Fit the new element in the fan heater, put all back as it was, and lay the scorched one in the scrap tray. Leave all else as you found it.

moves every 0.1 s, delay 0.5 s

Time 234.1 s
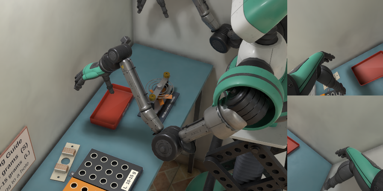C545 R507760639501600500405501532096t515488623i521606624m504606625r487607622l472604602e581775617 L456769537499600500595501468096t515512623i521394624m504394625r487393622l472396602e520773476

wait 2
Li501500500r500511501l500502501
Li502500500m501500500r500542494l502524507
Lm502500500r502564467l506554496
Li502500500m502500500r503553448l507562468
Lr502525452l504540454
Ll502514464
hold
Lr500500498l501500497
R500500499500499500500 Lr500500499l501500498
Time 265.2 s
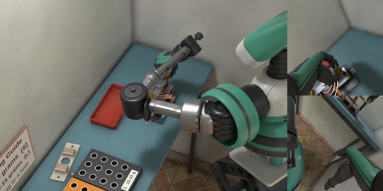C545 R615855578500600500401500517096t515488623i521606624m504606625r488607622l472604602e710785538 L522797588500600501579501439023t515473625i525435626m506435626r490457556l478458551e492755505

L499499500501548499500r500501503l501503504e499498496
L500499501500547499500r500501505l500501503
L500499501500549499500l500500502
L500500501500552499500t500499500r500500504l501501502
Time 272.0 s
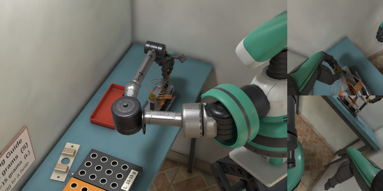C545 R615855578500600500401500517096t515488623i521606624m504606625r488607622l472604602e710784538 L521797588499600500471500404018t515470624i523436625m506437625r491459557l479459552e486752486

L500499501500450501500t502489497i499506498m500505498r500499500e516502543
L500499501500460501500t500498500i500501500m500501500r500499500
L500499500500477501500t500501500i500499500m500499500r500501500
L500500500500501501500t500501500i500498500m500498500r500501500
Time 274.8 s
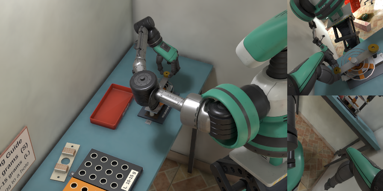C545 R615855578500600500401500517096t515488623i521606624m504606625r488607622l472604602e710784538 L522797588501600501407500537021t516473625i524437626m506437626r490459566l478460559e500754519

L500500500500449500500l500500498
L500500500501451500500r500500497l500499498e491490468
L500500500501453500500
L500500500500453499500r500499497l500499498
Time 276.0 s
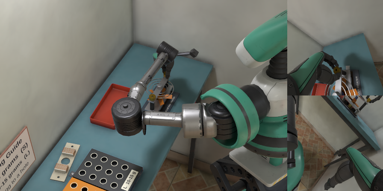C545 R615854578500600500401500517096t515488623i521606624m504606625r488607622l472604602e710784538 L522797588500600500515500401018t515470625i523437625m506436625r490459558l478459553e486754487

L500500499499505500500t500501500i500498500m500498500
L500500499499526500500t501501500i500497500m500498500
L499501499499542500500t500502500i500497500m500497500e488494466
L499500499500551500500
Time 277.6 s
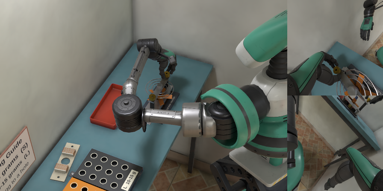C545 R615854578500600500401500517096t515488623i521606624m504606625r488607622l472604602e710784538 L522797588499600500428499431026t515474625i524433626m506432626r490459561l478460555e487753490

L500499500500521501500t499498499i500506500m500506499
L500499500500509501500t500493498i500502499m500502499
Lt500487496i499505498m499504498r500499498l500499499
Lt501480494i499507497m499506497r500500497l501500497
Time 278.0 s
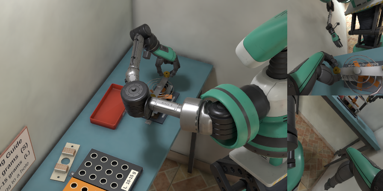C545 R615854578500600500401500517096t515488623i521606624m504606625r488607622l472604602e710784538 L522797588500600501400500504025t515473625i524434626m506433626r490460565l478461558e493755508

L500500499500499501500t501479493i498509497m499508496
L500499499500491501500t502480494r500500497l501500497
L500499499500480500500r500500497l500500497e489500483
L500499499500466500500i499510497m500507497r500500497
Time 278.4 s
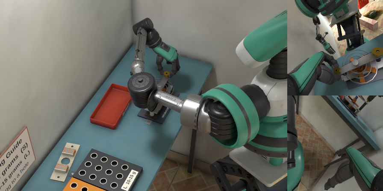C545 R615855578500600500401500517096t515488623i521606624m504606625r488607622l472604602e710784538 L522797588501600501405500530020t515472625i524437626m507437626r490460566l479461560e498754517

L499499499500454500500r500500497l500500498
L499499499501447500500r500500497l500499498e480501454
L500499499501445500500
L500499500501447500500e488492461
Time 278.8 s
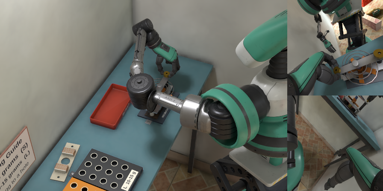C545 R615855578500600500401500517096t515488623i521606624m504606625r488607622l472604602e710784538 L522797588500600501402499520018t514470624i523437625m506438625r490460563l479461556e498754516

L500500500501450500500t504481494m500508497r500499498l500499498
L500499500501452500500
L500499499500453500500
L500500500500454500500t505481494r500499499l500499499e500506498
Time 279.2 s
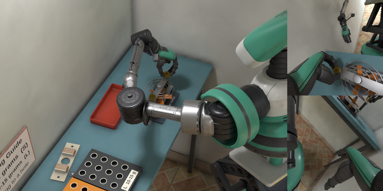C545 R615855578500600500401500517096t515488623i521606624m504606625r488607622l472604602e710784538 L521797588499600500412499453017t514470624i524437625m506437625r490460559l479460553e490755500

L500500500500452500500
L500500500500448500500
L500500500500446500500r499498499
L500500500500446501500t503485496i498509498m500506498r499499500
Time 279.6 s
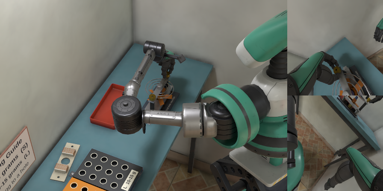C545 R615855578500600500401500517096t515488623i521606624m504606625r488607622l472604602e710784538 L522797588499600500467500406017t514470624i524436625m506437625r490459557l478459551e486751486

L500499500500455501500t501494499i499503499m500502499r500499500
L500499500499468501500t500501500i500499500m500499500r501501500
L500500500499492501500m500498500
L500500500499515501500t501501500i500498500m500498500r500501500e495495489
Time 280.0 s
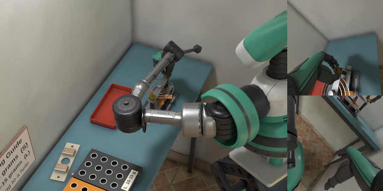C545 R615854578500600500401500517096t515488623i521606624m504606625r488607622l472604602e710784538 L522797588500600500539500408017t515470625i524436625m506438625r490459556l478458551e487753490

L500500499499535500500t501501500i500497500m500498500
L500500499499548500500t500502500i500497500m500497500
L500500499500553500500
L500500500500553499500e493495470
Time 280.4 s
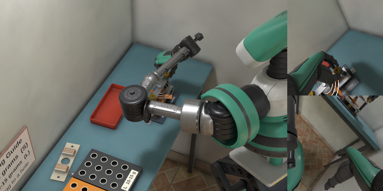C545 R615855578500600500401500517096t515488623i521606624m504606625r488607622l472604602e710784538 L522797588500600501582501443020t514472625i524436626m506437625r491458556l478458551e492756503

L499500500500551499500r500502503l500502504
L499499500500549499500i500501500r500501506l500501503
L499499501500549499500r500501505l501502506
L500500501501549499500
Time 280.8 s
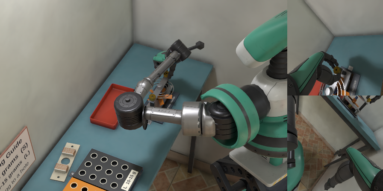C545 R615855578500600500401500517096t515488623i521606624m504606625r488607622l472604602e710784538 L522797588499600500539500408025t515474625i524433626m506434625r490459556l478458551e488754494

L500500500501550499500t500499500r500500502l501501504
L500499500500553500500r500500502
L501500500500555500500l500500502e514501544
L501500500500555500500r500500502
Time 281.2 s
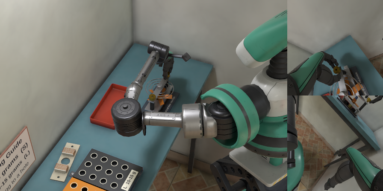C545 R615854578500600500401500517096t515488623i521606624m504606625r488607622l472604602e710784538 L522797588499600500465499406026t515474625i524432626m506433625r491460560l478460554e486753486

L500499500500551500500t500494500i499505500m500504500r500500503
L500499500500541500500t500493500i499506500m500505500l500500501
L500500500499523501500i500506500m500505500
L500500500499498501500t499496499i500502500m500501500
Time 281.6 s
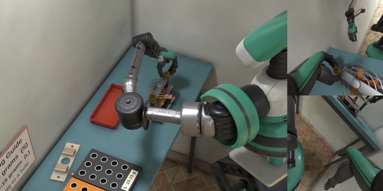C545 R615854578500600500401500517096t515488623i521606624m504606625r488607622l472604602e710784538 L521797588499600501410500457025t515474625i524433626m506433625r491460563l479461558e489757496

L500500500500476501500t499489496i499504498m500503498r500499499l500500499e487500480
L500501499500459501500t500482494i498507497m500506497r500500497l501500497
L500500499500449501500t502479493i498509497m500508496
L500500500500445500500r500500497
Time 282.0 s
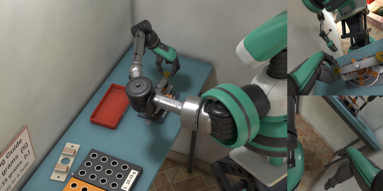C545 R615855578500600500401500517096t515488623i521606624m504606625r488607622l472604602e710784538 L522797588501600501402501522020t516472626i524436626m506436626r491460566l479461559e497756514

L500500500500446499500t503481494r500500497l500500498e486494457
L500500500501448500500l500500498
L500500500501450500500r499500497l500500498
L500500500500451499500t504482494r499500497l501499498
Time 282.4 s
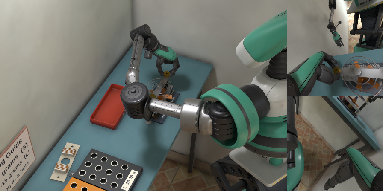C545 R615854578500600500401500517096t515488623i521606624m504606625r488607622l472604602e710785538 L521797588499600501402499480018t514470625i524437625m506436625r491460564l479461558e493756507

L500500500500451499500e500506496
L500500500500449500500r500499497l500499498
L500500501500447500500
L500500501500445500500
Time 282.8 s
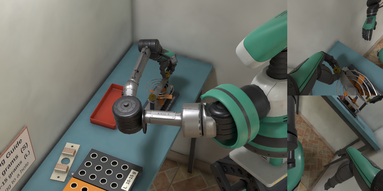C545 R615854578500600500401500517096t515488623i521606624m504606625r488607622l472604602e710784538 L522797588498600501446500416018t514469624i524437626m506436625r491460561l479461555e487754489

L499500500499445500500t502485496m500507498r500499499l500499499
L499500500499454501500t501494498i499504499m500503499l500500499
L499500500499466501500t499500500i500499500m500499500r500500501l500500501
L500500500499489501500t500501500r500501501
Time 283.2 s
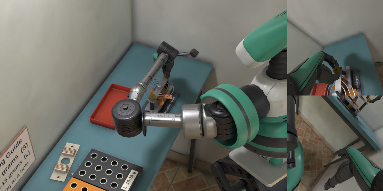C545 R615855578500600500401500517096t515488623i521606624m504606625r488607622l472604602e710785538 L522797588500600501517501401018t515469624i524437626m506436625r490460558l479460553e487755486

L500500500499513500500t500501500i500497500m500498500
L499500499499534500500t501501500i500497500m500497500
L499500499500547500500t500501500e487493461
L500500499500554500500t500501499m500499500
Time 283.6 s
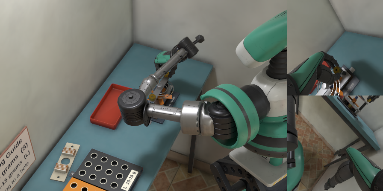C545 R615855578500600500401500517096t515488623i521606624m504606625r488607622l472604602e710785538 L522797588500600501578501437019t515470625i524437626m506436625r490459557l478459552e491758501

L500499500500555499500m500501500
L500500500500554499500i500499500r500500502l500500501
L500499501501552499500l500500502
L500499501501551499500
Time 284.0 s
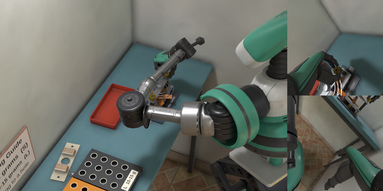C545 R615855578500600500401500517096t515488623i521606624m504606625r488607622l472604602e710785538 L522797588499600500558500419024t516473625i524434626m506433625r490460558l478459553e490758499

L500498501501550499500r500500502
L500499500500551499500i500501500r500500502l500500502
L500499500500553499500e510502535
L500499501501554499500r500500502
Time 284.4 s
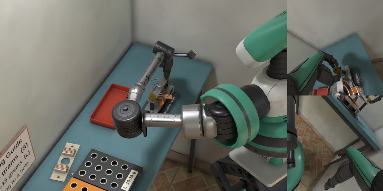C545 R615855578500600500401500517096t515488623i521606624m504606625r488607622l472604602e710784538 L522797588498600499482499402025t516473624i524432626m506433625r490460559l478459554e487756486

L500499501501555500500r500500502l500500502
L501500500500550500500t499497501i500506500m500504501r500500504l501502503
L501500500499539501500t499492501
L500500500499521501500t500499500i499507499m500505500
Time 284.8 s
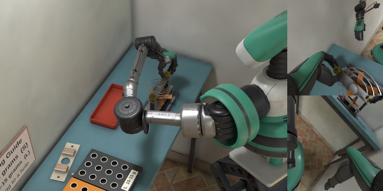C545 R615854578500600500401500517096t515488623i521606624m504606625r488607622l472604602e710784538 L522797588499600500419499441025t516474624i524432626m506433625r490460562l478459556e488758493

L500499500500497501500t500498499i499502499m500501499e497497498
L500499500500475501500t500492497i499505498m500503498r500500499l500500499e486500478
L499499499500459501500t500484496i499507498m500505498r500500497l501500498
L499498500500451500500t501481495i499509498m500508497l501500497
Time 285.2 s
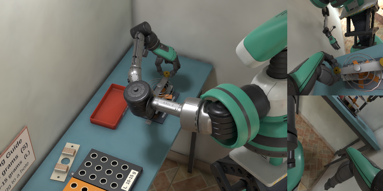C545 R615855578500600500401500517096t515488623i521606624m504606625r488607622l472604602e710784538 L522797588501600501401501513023t515473624i524435626m506435626r490460565l478461559e496758511

L499497500500448500500m499509497r500500497
L500498500501447500500i498509497r500500497l501500497e485494457
L500498500501447500500t502484495m499510496r500500497
L500499500501449500500r500500497l500500498
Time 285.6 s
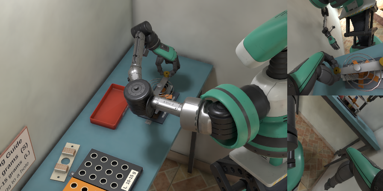C545 R615854578500600500401500517096t515488623i521606624m504606625r488607622l472604602e710785538 L522797588499600500400499499020t515472624i524438625m506436625r490460566l479461559e496757512

L500499500500451500500r500500497l500500498
L500500500500451500500e500504494
L500500500500450500500r500499498l500499498
L500500500500448500500
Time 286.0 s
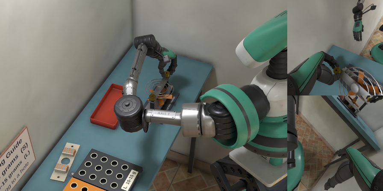C545 R615855578500600500401500517096t515488623i521606624m504606625r488607622l472604602e710785538 L522796588499600500429499429018t515470624i524439626m506436626r490460562l479461556e488757493

L500500500500447500500
L500499500500450500500r499499499l500499499e509502534
L500500499500460501500
L499500499499472501500e508497525
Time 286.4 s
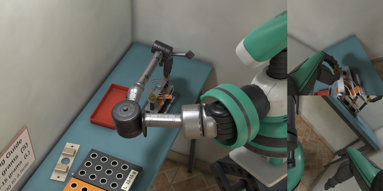C545 R615854578500600500401500517096t515488623i521606624m504606625r488607622l472604602e710784538 L522796588499600500496500400018t515470624i524438625m506437625r491460559l479461553e487756486

L500500499499486501500r500499499l500499499
hold
L500499500499500500500
Lr500499499
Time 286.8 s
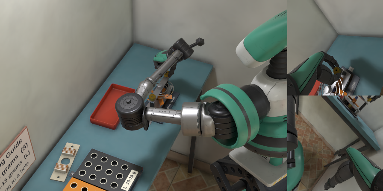C545 R615854578500600500401500517096t515488623i521606624m504606625r488607622l472604602e710784538 L522796588500600501564501423018t515471624i524439625m506437625r490459557l479460552e489758496

hold
L500498499
L499492499
L500487501500501500500
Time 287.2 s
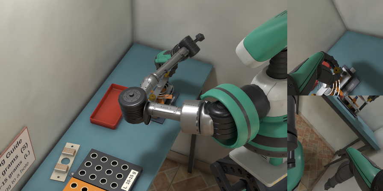C545 R615855578500600500401500517096t515488623i521606624m504606625r488607622l472604602e710784538 L522796588499600501577501436018t515471624i524438625m506437625r490458556l478459551e491757502

L503488506500504500500
L506494513500508500500
L510504523500512500500
L513514529500515500500
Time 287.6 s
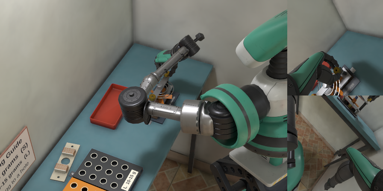C545 R615855578500600500401500517096t515488623i521606624m504606625r488607622l472604602e710784538 L522795588500600500577501436018t515471624i524438625m506437625r490457556l478459551e491757503

L515520532500516500500
L515522532501517500500
L515523531501517500500e510506515
L514525531501517500500
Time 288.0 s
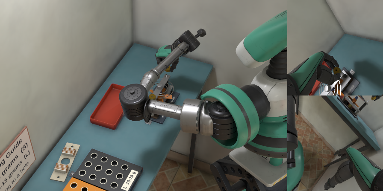C545 R615854578500600500401500517096t515488623i521606624m504606625r488607622l472604602e710784538 L523791592499600500571501430018t515471624i524439625m506437625r490457556l478459551e492755504

L514526531501517500500
L514527530501517500500
L514527528501517500500
L512527525501516500500
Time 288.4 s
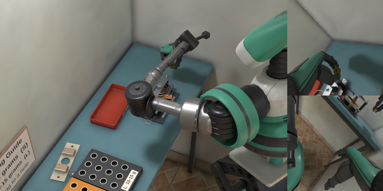C545 R615855578500600500401500517096t515488623i521606624m504606625r488607622l472604602e710784538 L530800606499600500552500415018t515471624i524439625m506437625r490457556l478459551e496759512

L508523518501513500500
L505518511501509499500t501489497i499506498m500506498
L503513505500506499500t500497500i500501500m500501500
L501509501500503500500t500501500i500499500m500499500
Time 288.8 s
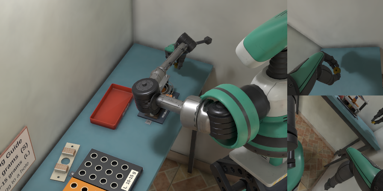C545 R615855578500600500401500517096t515488623i521606624m504606625r488607622l472604602e710784538 L536811619499600500529500404018t515471624i524439625m506437625r490457556l478459551e502762519

L500504500t500501500i500498500m500498500
Lt500501500i500498500m500498500
Lt500502500i500497500m500497500
L500500500500501500500t500504500i500496500m500496500
